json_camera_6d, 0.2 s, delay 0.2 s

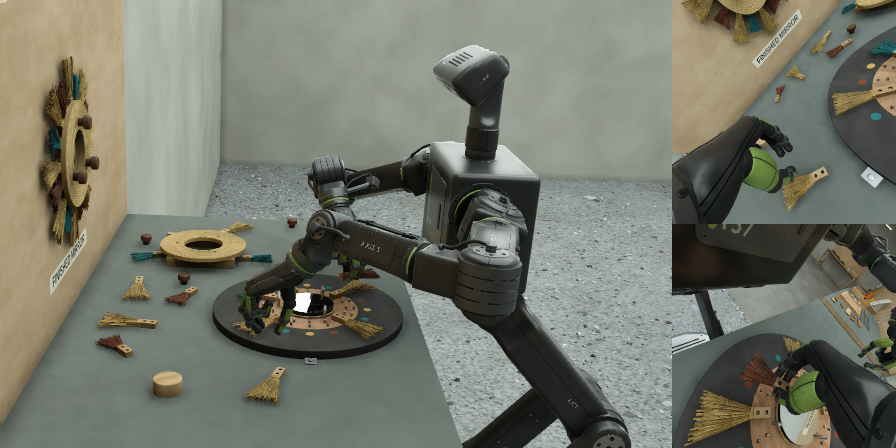R 30 103 1792, -6 95 30, 42 30 -86, 11, tips 15 34 124, 24 60 125, 6 60 125, -10 43 56, -22 42 51. L -118 179 1478, -6 95 31, 97 14 -21, 20, tips 15 -30 124, 24 -65 125, 7 -65 125, -10 -40 66, -21 -39 60. Base. Camera 1580, 6 -95 -31
{"right": {"position": [0.030, 0.103, 1.792], "rotation": [0.906, -0.077, 0.416, 0.419, 0.298, -0.858], "gripper": 0.011, "thumb": [0.015, 0.034, 0.124], "index": [0.024, 0.060, 0.125], "middle": [0.006, 0.060, 0.125], "ring": [-0.010, 0.043, 0.056], "little": [-0.022, 0.042, 0.051]}, "left": {"position": [-0.118, 0.179, 1.478], "rotation": [0.244, -0.290, 0.925, 0.968, 0.135, -0.212], "gripper": 0.020, "thumb": [0.015, -0.030, 0.124], "index": [0.024, -0.065, 0.125], "middle": [0.007, -0.065, 0.125], "ring": [-0.010, -0.040, 0.066], "little": [-0.021, -0.039, 0.060]}, "base": [0.000, 0.000, 0.000]}

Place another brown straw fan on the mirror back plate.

{"right": {"position": [0.027, 0.104, 1.792], "rotation": [0.906, -0.082, 0.414, 0.419, 0.297, -0.858], "gripper": 0.000, "thumb": [0.016, 0.050, 0.119], "index": [0.023, 0.053, 0.122], "middle": [0.005, 0.051, 0.122], "ring": [-0.010, 0.043, 0.056], "little": [-0.021, 0.042, 0.050]}, "left": {"position": [-0.121, 0.180, 1.478], "rotation": [0.244, -0.292, 0.925, 0.968, 0.131, -0.214], "gripper": 0.020, "thumb": [0.015, -0.029, 0.124], "index": [0.024, -0.065, 0.125], "middle": [0.007, -0.065, 0.125], "ring": [-0.010, -0.040, 0.066], "little": [-0.021, -0.039, 0.060]}, "base": [0.001, 0.000, 0.000]}
